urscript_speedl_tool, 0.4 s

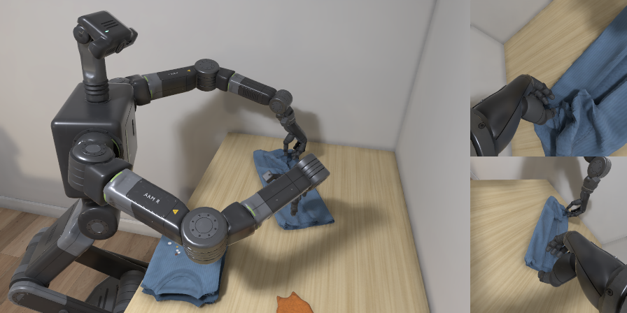R 164 690 815, 0 100 1, -2 -1 100, 47, tips 15 16 124, 21 78 125, 4 78 125, -12 78 121, -28 80 109. L 211 739 1175, -26 97 3, -96 -26 6, 17, tips 14 -31 124, 24 -63 127, 3 -61 127, -13 -61 122, -29 -64 110. Base. Camera 791, 0 54 84, 100 1 0

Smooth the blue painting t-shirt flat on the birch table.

speedl(in_tool([0.000, 0.000, 0.000, 0.00, 0.00, 0.00]), a=5) # right
rq_move(131) # right
set_thumb([0.000, 0.000, 0.000]) # right
set_index([0.000, 0.000, 0.000]) # right
set_middle([0.000, 0.000, 0.000]) # right
set_ring([0.000, 0.000, 0.000]) # right
set_little([0.000, 0.000, 0.000]) # right
speedl(in_tool([0.026, 0.024, -0.004, 0.34, 0.04, -0.19]), a=5) # left
rq_move(151) # left
set_thumb([0.002, 0.002, 0.001]) # left
set_index([-0.003, -0.006, -0.001]) # left
set_middle([0.004, -0.013, -0.003]) # left
set_ring([0.000, -0.007, 0.000]) # left
set_little([0.004, -0.013, -0.001]) # left
set_base([0.000, 0.000, 0.000])
